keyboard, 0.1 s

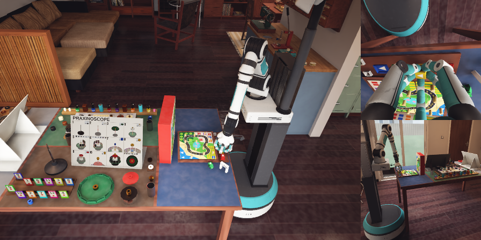R 287 1067 1110, -7 99 12, -85 0 -53, 18, tips 0 -14 145, 15 -5 145, 11 16 146, -11 15 147, -18 -5 146. Base. Camera 1880, 1 60 80, 100 -2 0

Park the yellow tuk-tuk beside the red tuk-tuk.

> x16 thumb 1 -2 1 index 0 -1 0 middle 4 3 2 ring -3 5 6 little -4 -3 3
